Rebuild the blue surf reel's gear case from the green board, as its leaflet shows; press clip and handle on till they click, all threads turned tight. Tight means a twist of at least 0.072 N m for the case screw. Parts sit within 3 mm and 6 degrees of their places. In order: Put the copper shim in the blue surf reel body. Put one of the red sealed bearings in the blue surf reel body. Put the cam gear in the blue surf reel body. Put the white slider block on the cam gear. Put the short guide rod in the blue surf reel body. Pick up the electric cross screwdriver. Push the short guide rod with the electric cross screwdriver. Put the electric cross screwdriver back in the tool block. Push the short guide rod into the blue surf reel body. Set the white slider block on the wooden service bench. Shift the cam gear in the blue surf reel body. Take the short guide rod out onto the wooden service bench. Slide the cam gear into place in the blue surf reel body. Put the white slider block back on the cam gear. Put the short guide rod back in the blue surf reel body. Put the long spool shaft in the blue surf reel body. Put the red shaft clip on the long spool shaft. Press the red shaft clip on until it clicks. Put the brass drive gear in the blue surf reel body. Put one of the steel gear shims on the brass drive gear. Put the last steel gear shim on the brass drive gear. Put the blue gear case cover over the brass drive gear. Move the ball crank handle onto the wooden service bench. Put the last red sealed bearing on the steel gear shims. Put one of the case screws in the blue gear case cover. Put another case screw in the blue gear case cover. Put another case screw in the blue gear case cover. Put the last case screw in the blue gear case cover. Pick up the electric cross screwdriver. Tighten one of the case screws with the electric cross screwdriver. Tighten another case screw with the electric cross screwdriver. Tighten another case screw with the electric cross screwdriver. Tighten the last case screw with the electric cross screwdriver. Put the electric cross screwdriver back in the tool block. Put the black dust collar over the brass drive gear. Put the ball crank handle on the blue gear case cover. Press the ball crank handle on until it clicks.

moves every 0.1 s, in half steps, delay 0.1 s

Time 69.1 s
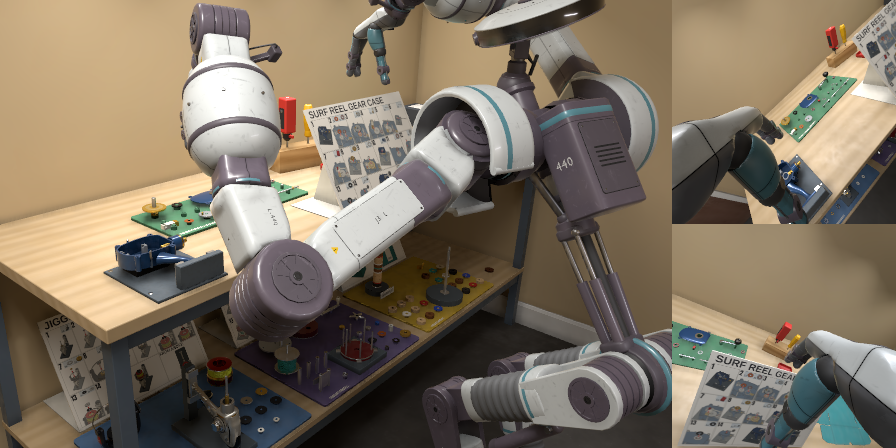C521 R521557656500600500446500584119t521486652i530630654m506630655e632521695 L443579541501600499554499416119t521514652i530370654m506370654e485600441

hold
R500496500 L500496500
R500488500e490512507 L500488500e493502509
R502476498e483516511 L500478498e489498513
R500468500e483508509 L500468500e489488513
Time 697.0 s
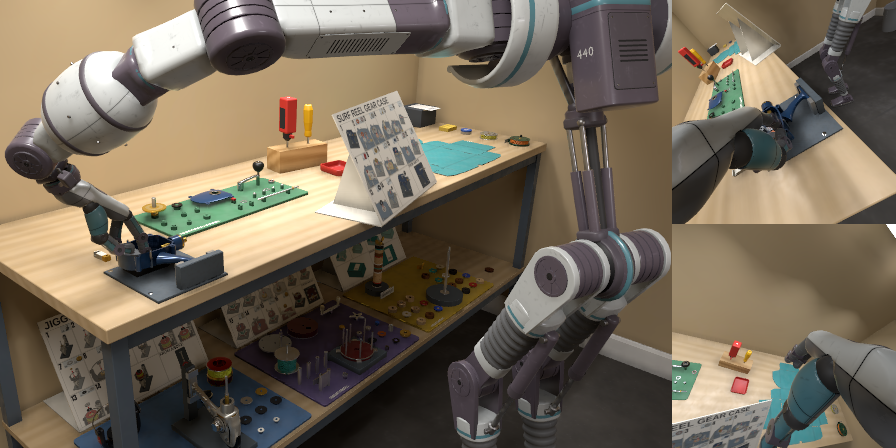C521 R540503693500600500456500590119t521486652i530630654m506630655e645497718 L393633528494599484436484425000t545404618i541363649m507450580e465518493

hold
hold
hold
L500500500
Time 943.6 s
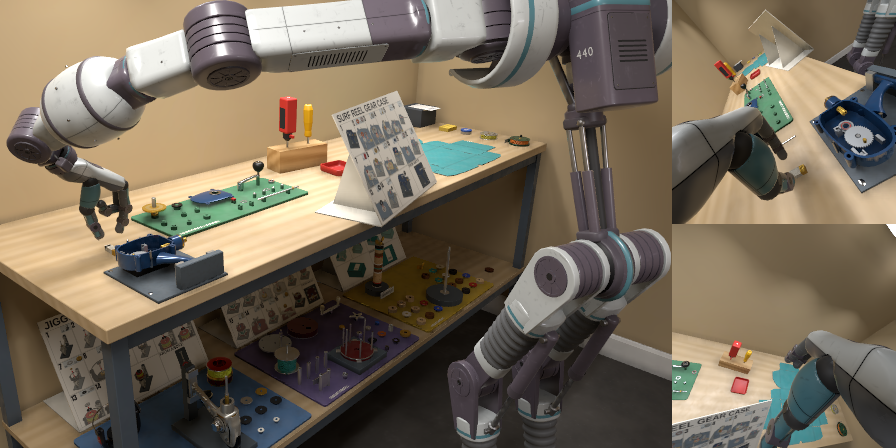C521 R540503693500600500456500590119t521486652i530630654m506630655e645497718 L382632567501600501434502425013t521465653i523419655m509446593e454529520

L500494500498536500500
L502492500498538500500
L502492500498536500500
L502492500498538500500
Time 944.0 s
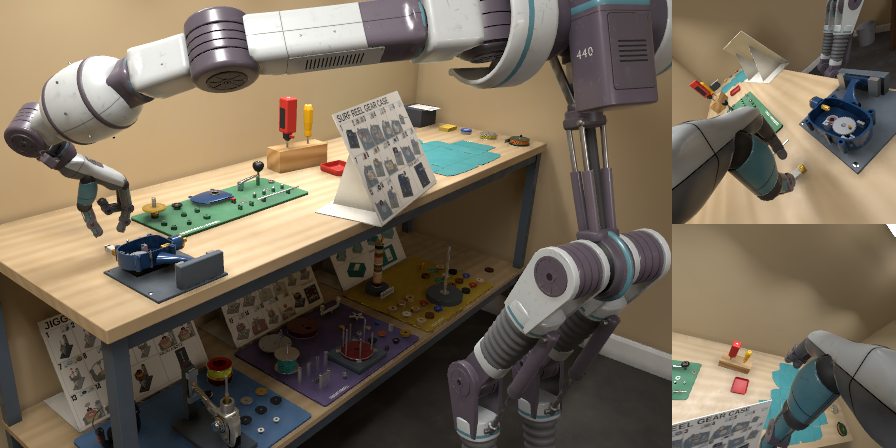C521 R540503693500600500456500590119t521486652i530630654m506630655e645497718 L382630567501600501417501445014t521466653i523418655m509446593e452532526

L502492500498538500500
L504492501498538500500
L502492500498538500500
L502492500498538500500
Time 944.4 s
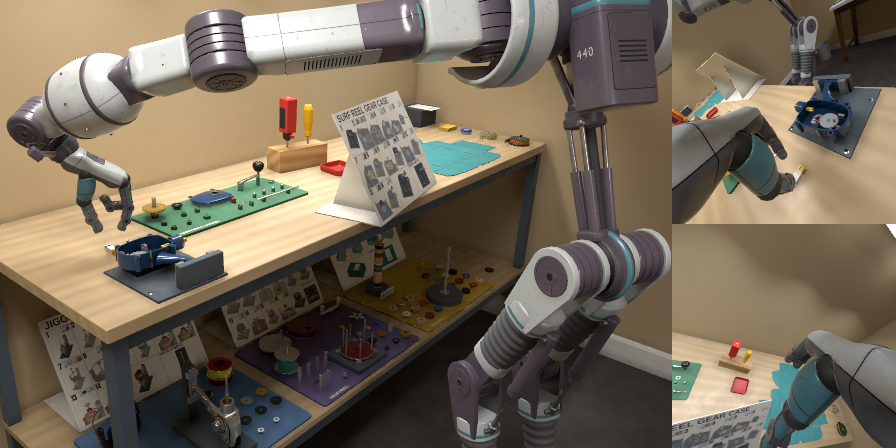C521 R540503693500600500456500590119t521486652i530630654m506630655e645497718 L382628566501600501405501470014t521466653i523418655m509446593e451532531

L504494501500538500500
L504494501500538500500e496490513
L502494500498538500500
L502494502498536500500
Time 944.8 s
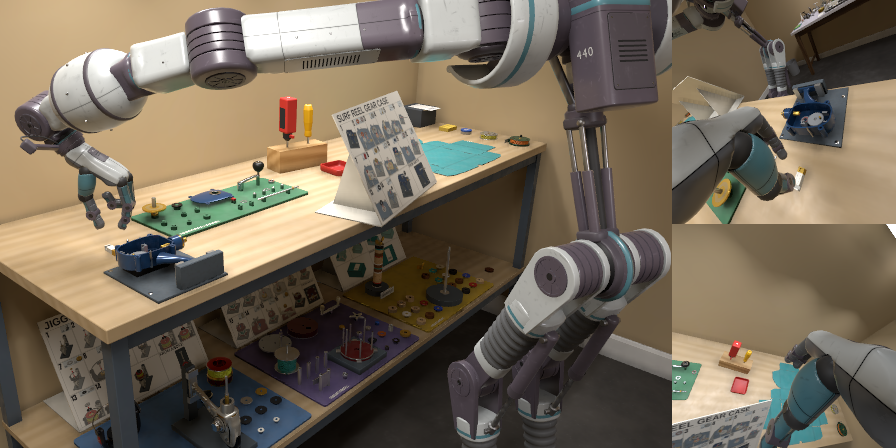C521 R540503693500600500456500590119t521486652i530630654m506630655e645497718 L383627566500600501400500498014t521466653i523418655m509446593e451532534

L504498501498536500500
L502500502498538500500
L502500502498538500500
L501502504498538500500
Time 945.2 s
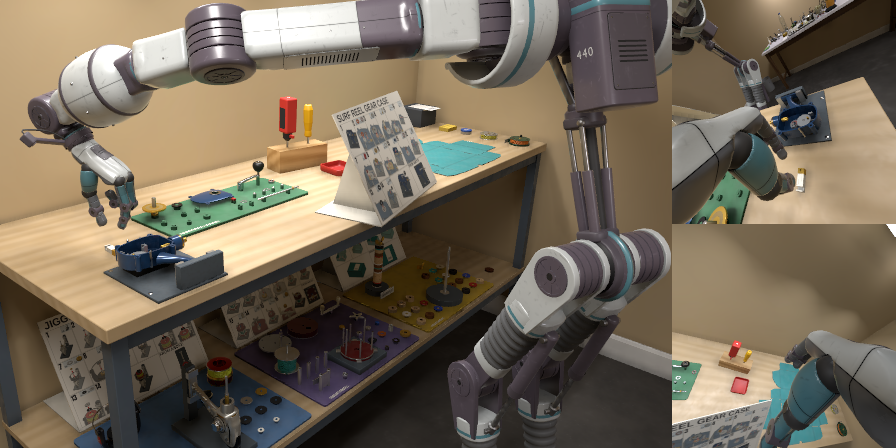C521 R540503693500600500456500590119t521486652i530630654m506630655e645497718 L384626566500600500403500526014t521466653i523418655m509446593e450530535

L501506504500536500500
L502512508500536500500
L500516508500536502500
L497516507498526502500
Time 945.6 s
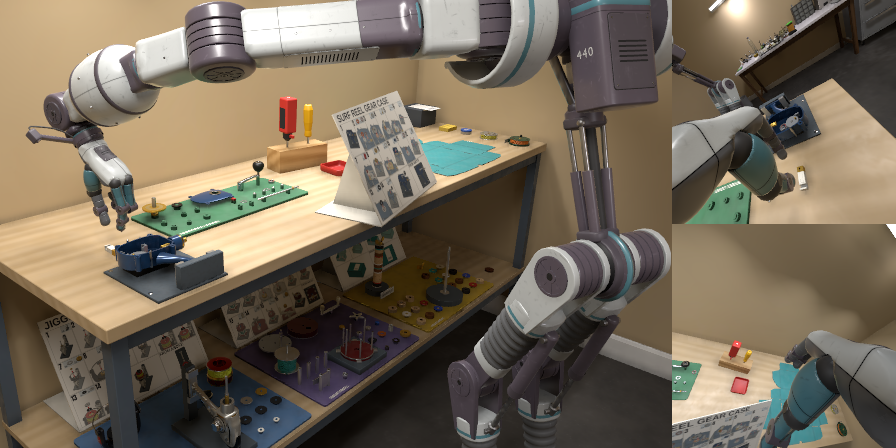C521 R540503693500600500456500590119t521486652i530630654m506630655e645497718 L384627567500600500415500552014t521466653i523418655m509446593e450530535

L497514505498516500500
hold
L498504502500502500500
hold
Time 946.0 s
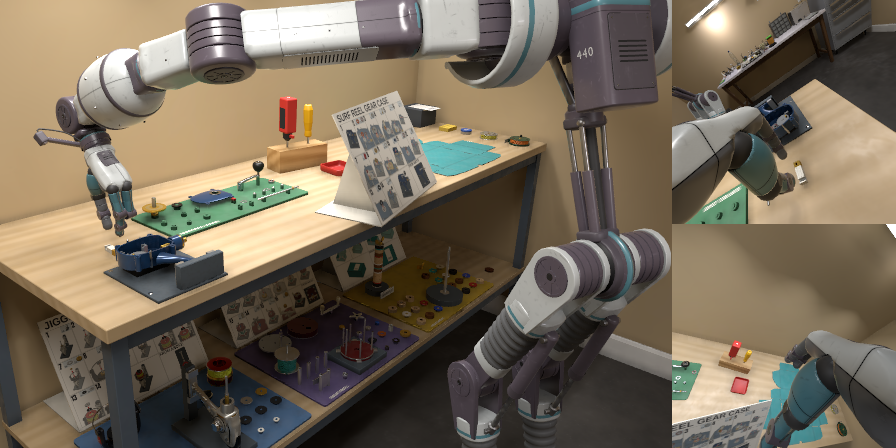C521 R540503693500600500456500590119t521486652i530630654m506630655e645497718 L383630568500600500423500564014t521466653i523418655m509446593e450530537

hold
hold
L497518494500506500500
L492534489500512500500
L494536491
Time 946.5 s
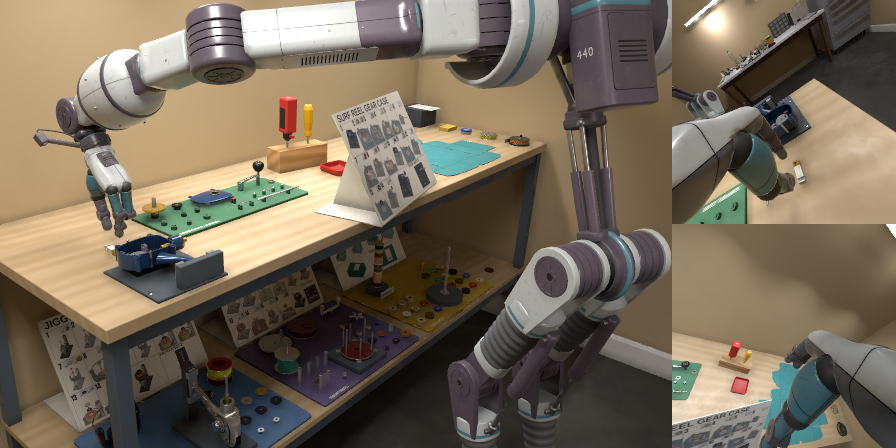C521 R540503693500600500456500590119t521486652i530630654m506630655e645497718 L383632568500600500424500565014t521466653i523418655m509446593e450531537

L497526496500504502500
L500516500
L500508500
hold
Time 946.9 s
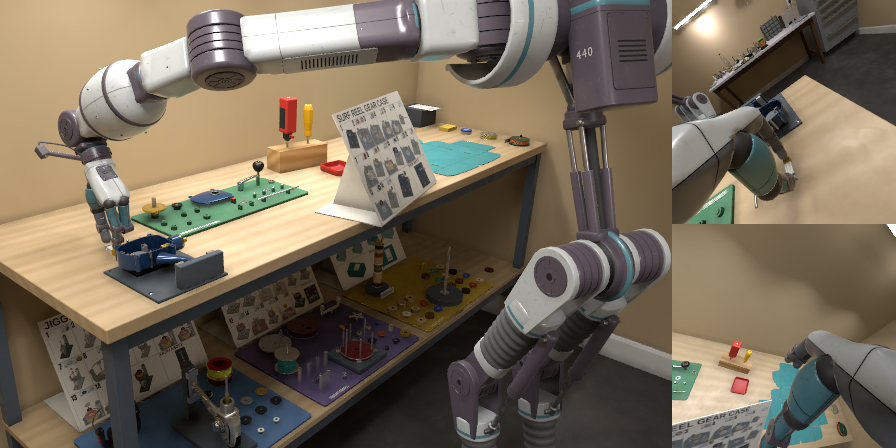C521 R540503693500600500456500590119t521486652i530630654m506630655e645497718 L382638567500600500427500568014t521466653i523418655m509446593e450533539

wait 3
L500502500
hold
L500502500
Lt500496500i500504500
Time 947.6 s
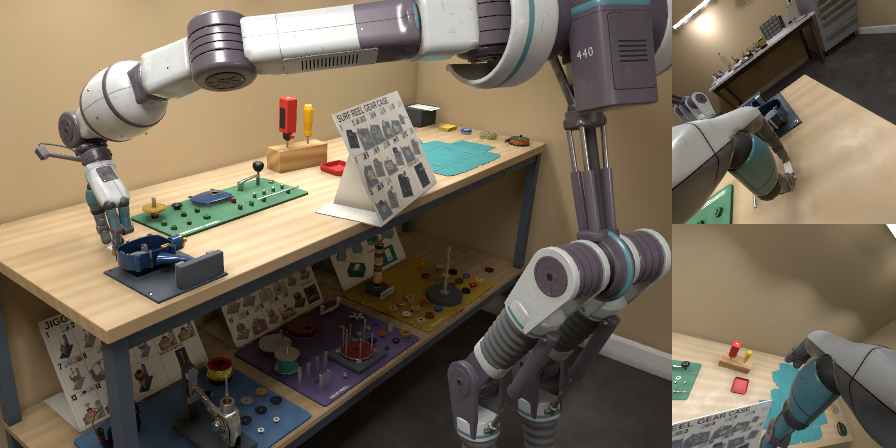C521 R540503693500600500456500590119t521486652i530630654m506630655e645497718 L382639567499600500427499568014t521466653i523418655m509446593e450533540

Lt500495500i500505500
L500502502t500495500
Lt500495500i501506500
Lt500501500i501506500
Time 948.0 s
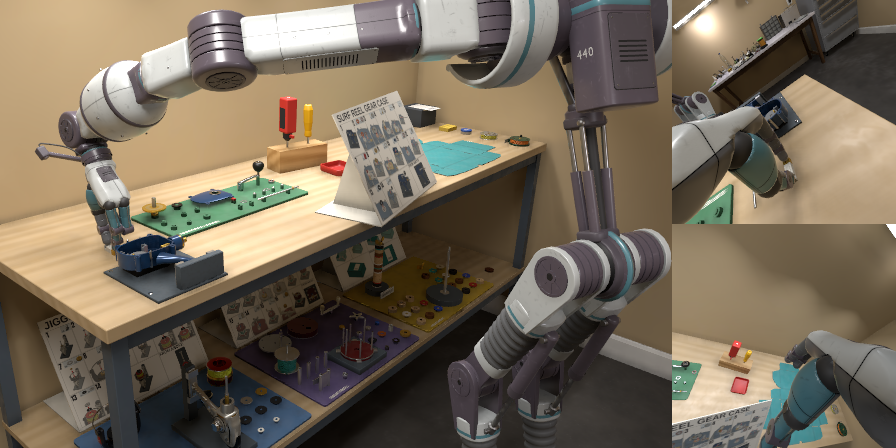C521 R540503693500600500456500590119t521486652i530630654m506630655e645497718 L382639567499600500427499568008t521462653i523422655m509446593e450533540

L500504500t500501500i501506500
Lt500496499i500503499
Lt501491498i501505498m500500497
Lt501488497i501508497m500501496
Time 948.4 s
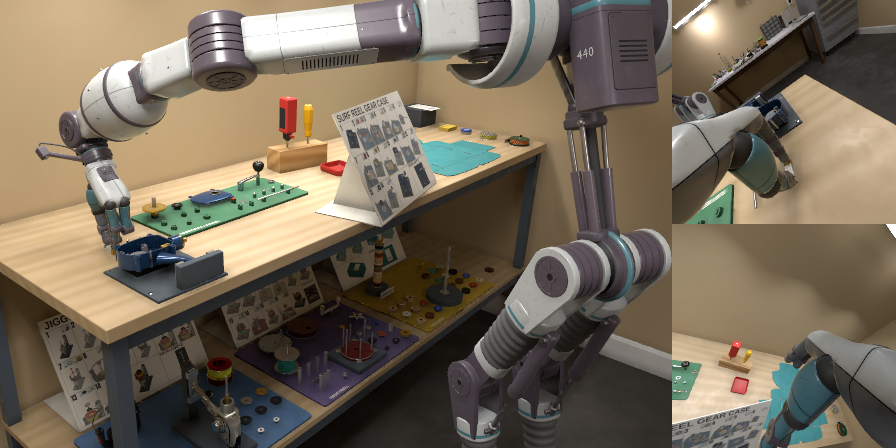C521 R540503693500600500456500590119t521486652i530630654m506630655e645497718 L382638567499600500427499568007t521463654i524425655m509446593e450533540

L500502500
Lm500500496
Lm500500496
Lm500500496
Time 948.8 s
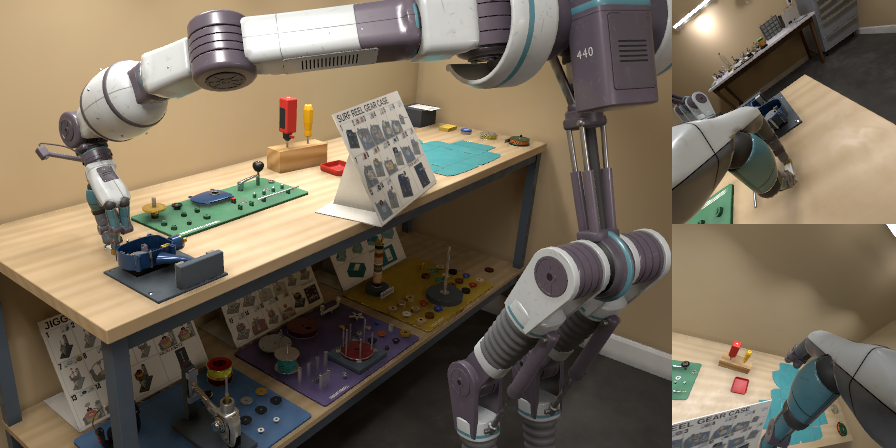C521 R540503693500600500456500590119t521486652i530630654m506630655e645497718 L382638567499600500427499568007t521463654i524425655m509446588e450533539

L500504500m500500496
hold
Lm500500496
hold
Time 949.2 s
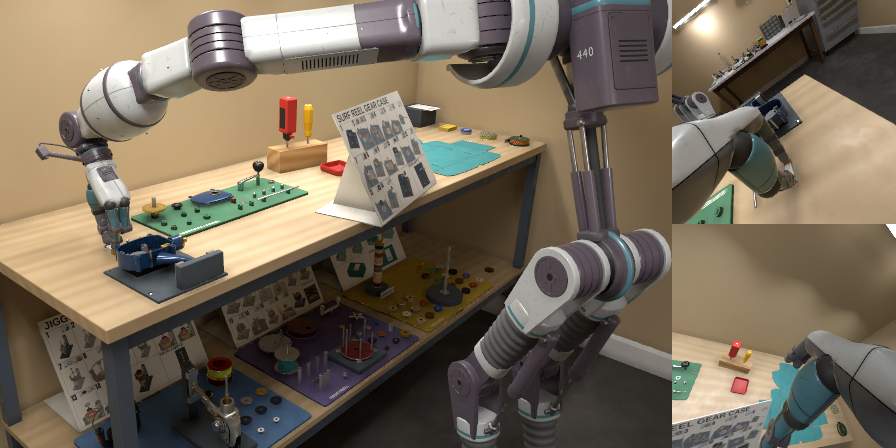C521 R540503693500600500456500590119t521486652i530630654m506630655e645497718 L382639567499600500427499568007t521463654i524425655m509446583e450533540

Lm500499497
hold
L498500500
L498494500500498498500m500499498
L498484500
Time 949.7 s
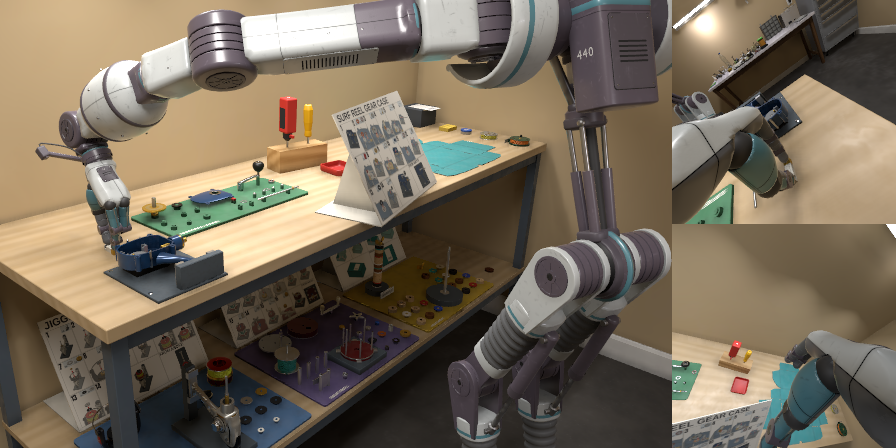C521 R540503693500600500456500590119t521486652i530630654m506630655e645497718 L382638567499600500427499568007t521463653i524425655m509445580e450533540

L500476500
L500468500
L500464500
L500470498
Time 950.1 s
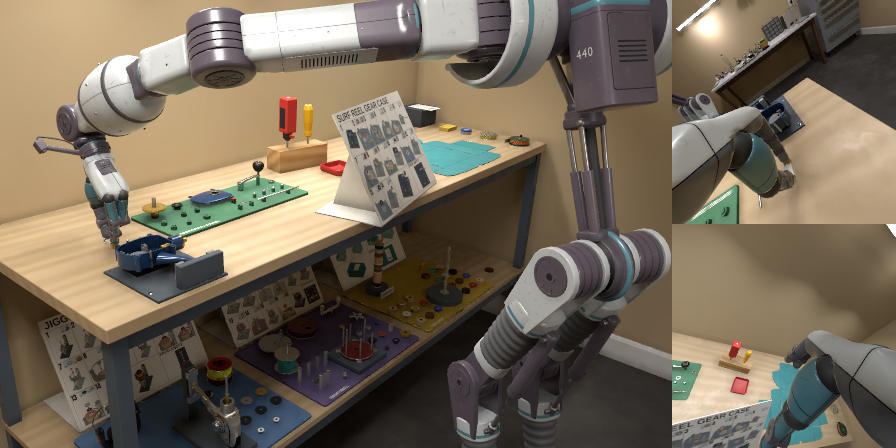C521 R540503693500600500456500590119t521486652i530630654m506630655e645497718 L382634567500600500426500568008t521463653i524425655m509444578e450532538

L500484500
L500496500
hold
hold
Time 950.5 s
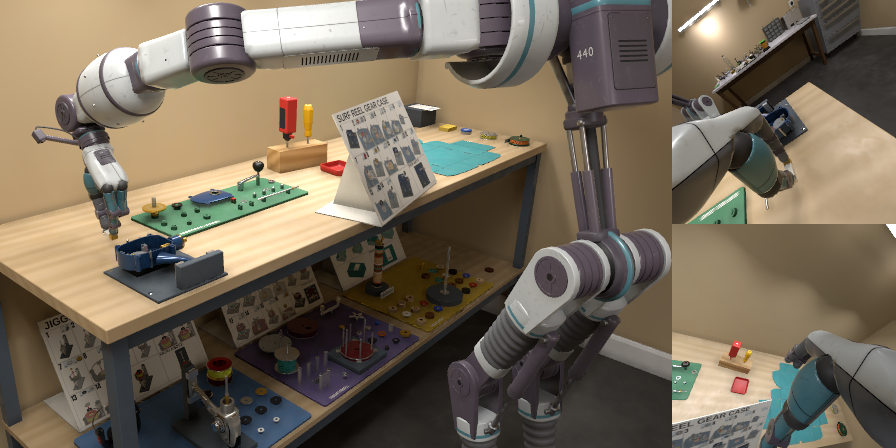C521 R540503693500600500456500590119t521486652i530630654m506630655e645497718 L382629567500600500426500568008t521463653i524424655m509444578e450530536

hold
L502490498500498500500
L504482497500496500500
L505476493500496500500
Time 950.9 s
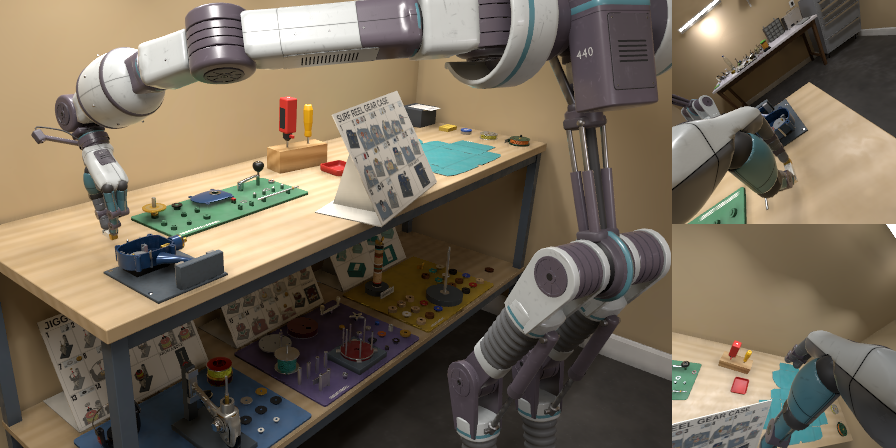C521 R540503693500600500456500590119t521486652i530630654m506630655e645497718 L382628567500600500426500567008t521463653i524424655m509444578e450529535

L508476488500496500500
L511474484500496500500
L517476481500496498500
L518480476500496498500
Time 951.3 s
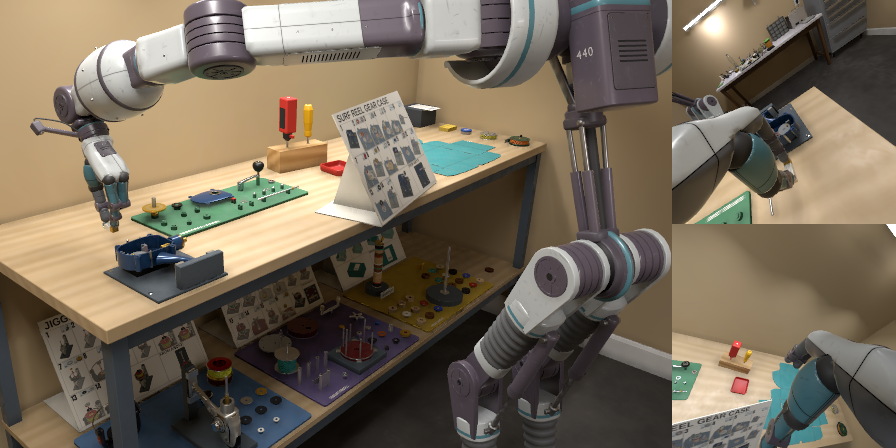C521 R540503693500600500456500590119t521486652i530630654m506630655e645497718 L384623565500600500424500565008t521463653i524424655m509444578e451527530

L519484474500496500500
L521486472
L523486469500498500500
L525488469
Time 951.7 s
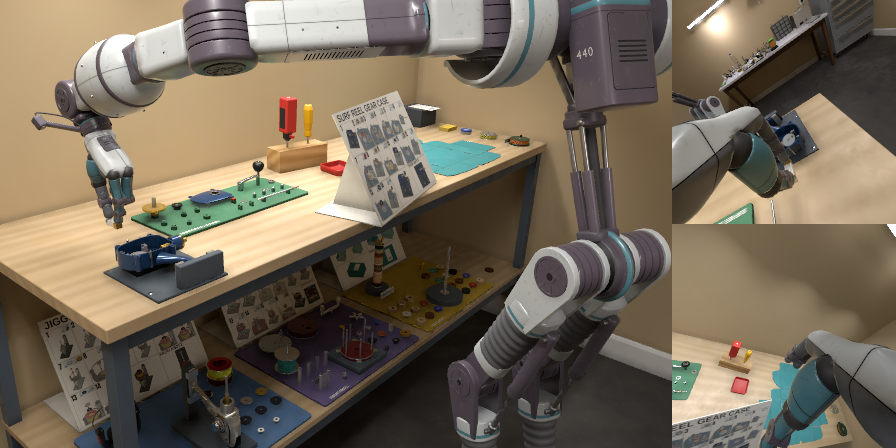C521 R540503693500600500456500590119t521486652i530630654m506630655e645497718 L389619558500600500422500563008t521463653i524424655m509444578e454524518

L527490468502496498500
L526492466
L524494467
L525498469500498500500
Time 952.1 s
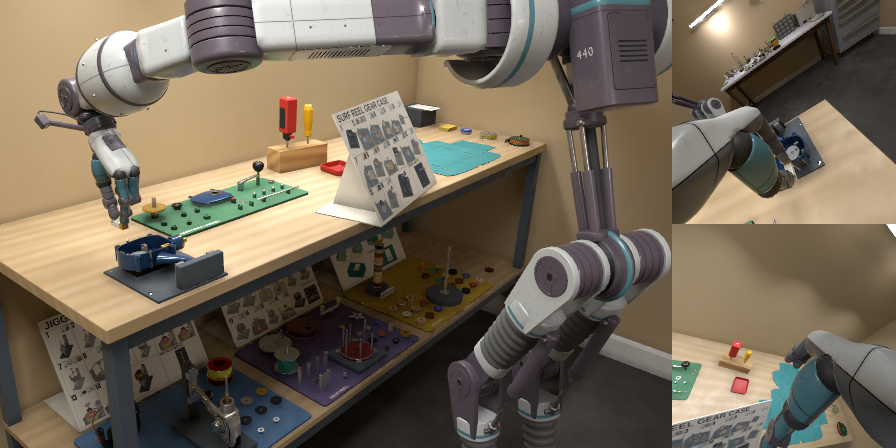C521 R540503693500600500456500590119t521486652i530630654m506630655e645497718 L394617552500600500421500561008t521463653i524424655m509444578e457522511

L523500469
L521502472500498498500
L520504476
L516506479
